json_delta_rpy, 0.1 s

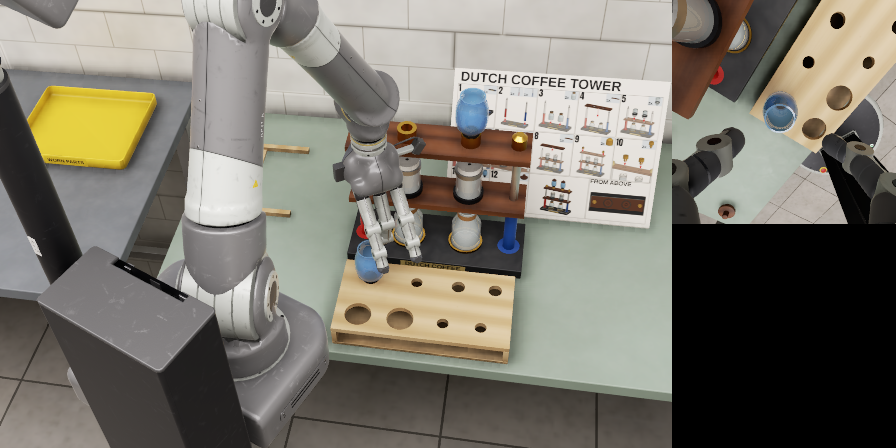R 470 38 225, 0 0 -100, -59 -81 0, 74, tips 0 -50 176, 30 125 157, 0 48 178, -30 125 157. Base. Camera -469 -606 1451, 53 42 -74, 55 -83 -7

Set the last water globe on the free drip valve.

{"arm": {"position": {"x": -0.8, "y": 1.8, "z": -12.6}}}
